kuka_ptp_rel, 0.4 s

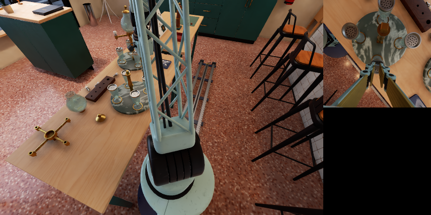R joints 55 26 124 0 30 -101, 380 -492 170, 0 0 -100, 72 -69 0, 15. Torso joints 54. Base. Camera 9 140 727, 24 -58 -78, -93 -38 0

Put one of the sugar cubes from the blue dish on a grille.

PTP_REL {A1 0.01, A2 -0.01, A3 -0.06, A4 0.01, A5 0.07, A6 -0.02}
GRIP(26.1)
